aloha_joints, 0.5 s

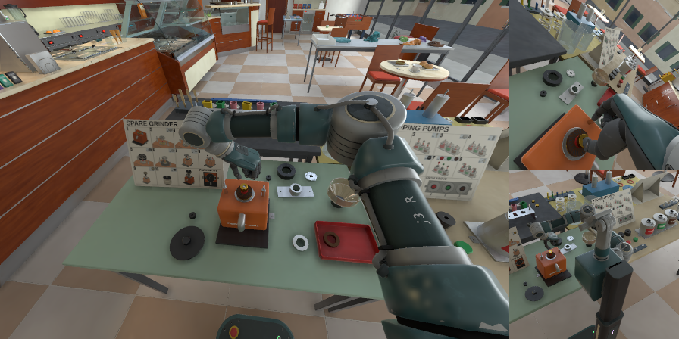R joints 101 0 -101 85 89 -115 158, 494 68 227, 1 -1 -100, 23 -97 1, 21, tips 15 21 124, 15 72 125, 6 43 74, -10 40 66, -22 39 59. Torso joints 689. Base. Head 6 46. Camera 133 8 631, 69 7 -72, 10 -99 0
[1.767, -0.003, -1.762, 1.484, 1.546, -2.011, 2.759, 0.22, 0.015, 0.021, 0.124, 0.015, 0.072, 0.125, 0.006, 0.043, 0.074, -0.010, 0.040, 0.066, -0.022, 0.039, 0.059, 0.689, 0.000, 0.000, 0.000, 0.100, 0.801]

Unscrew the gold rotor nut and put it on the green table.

[1.755, -0.038, -1.776, 1.472, 1.603, -2.003, 2.851, 0.22, 0.015, 0.021, 0.124, 0.015, 0.073, 0.126, 0.006, 0.043, 0.074, -0.010, 0.039, 0.066, -0.021, 0.039, 0.059, 0.689, 0.000, 0.000, 0.000, 0.100, 0.801]
